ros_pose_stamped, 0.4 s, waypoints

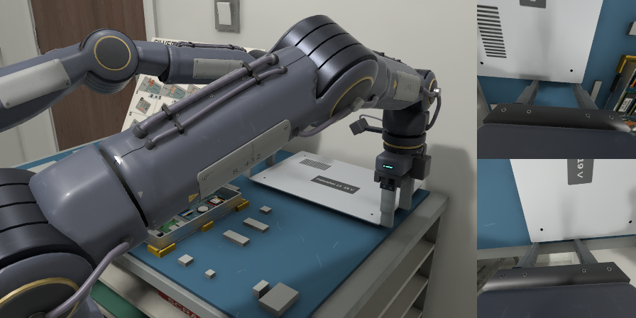R 673 -290 35, 1 -3 -100, 100 0 1, 70. L 675 29 34, -1 2 -100, -100 0 1, 70. Base. Camera -31 -531 431, 69 61 -39, 66 -75 -2
right_pose: {position: {x: 0.6733, y: -0.2901, z: 0.0349}, orientation: {x: 0.708, y: 0.706, z: -0.009, w: 0.014}}
right_gripper: {position: 0.0695}
left_pose: {position: {x: 0.6747, y: 0.0292, z: 0.0344}, orientation: {x: -0.706, y: 0.708, z: 0.010, w: 0.007}}
left_gripper: {position: 0.0701}
base: {forward: 0.0000, left: 0.0000, turn_left: 0.000}

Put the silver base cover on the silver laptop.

right_pose: {position: {x: 0.6733, y: -0.2789, z: 0.0523}, orientation: {x: 0.706, y: 0.708, z: -0.002, w: 0.006}}
left_pose: {position: {x: 0.6736, y: 0.0184, z: 0.0524}, orientation: {x: -0.706, y: 0.708, z: 0.001, w: -0.001}}
left_gripper: {position: 0.0700}
base: {forward: -0.0001, left: 0.0000, turn_left: 0.000}
